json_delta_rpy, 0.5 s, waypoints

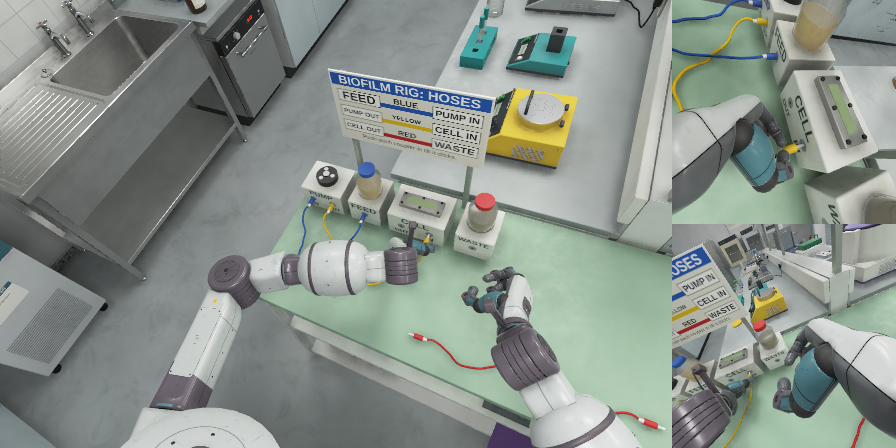R 638 -365 247, 41 62 -66, 75 -64 -14, 12, tips 24 35 133, 26 81 135, 9 54 93. L 826 -219 48, 50 -58 -64, -29 -81 51, 1, tips 25 -41 134, 27 -69 136, 9 -56 79. Base. Camera 236 -300 1153, 48 28 -83, 24 -95 -18

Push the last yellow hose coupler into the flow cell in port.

{"right": {"position": {"x": 0.2, "y": 0.0, "z": -0.2}, "grip": 0.11, "thumb": {"thumb_x": -0.1, "thumb_y": -0.6, "thumb_z": 0.2}, "index": {"index_x": -0.6, "index_y": 0.7, "index_z": -0.1}, "middle": {"middle_x": 0.0, "middle_y": 0.1, "middle_z": -0.7}}, "left": {"position": {"x": 0.3, "y": 0.3, "z": 0.1}, "rotation": {"roll": 0.0, "pitch": 0.1, "yaw": 0.1}, "grip": 0.00, "thumb": {"thumb_x": 2.4, "thumb_y": -13.6, "thumb_z": -6.2}, "index": {"index_x": 2.9, "index_y": 12.5, "index_z": -7.5}, "middle": {"middle_x": 0.0, "middle_y": 0.0, "middle_z": -0.5}}, "base": {"forward": 0.2, "left": -0.1, "turn_left": 0.0}}
